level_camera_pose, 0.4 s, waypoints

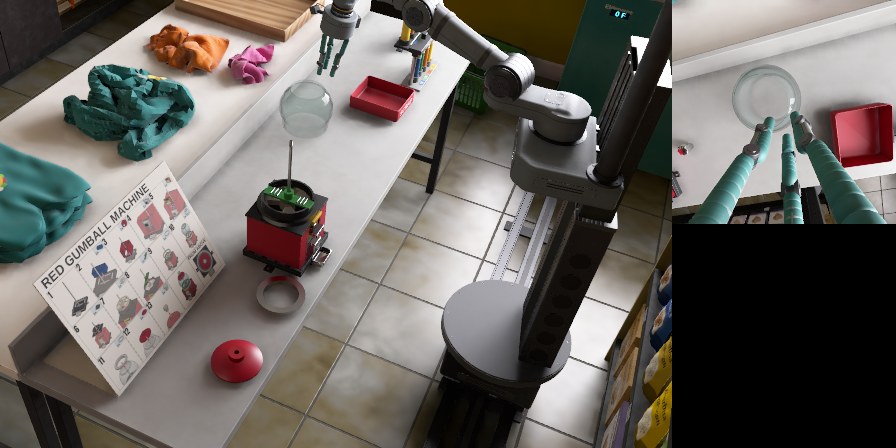R 63 1163 1944, -15 99 6, -8 -7 99, 30. Base. Camera 1362, 5 68 73, 100 -8 0
R516791736485599506492493599030 B500500500

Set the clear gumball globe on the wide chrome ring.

R516791736485599506492492599030 B498489500
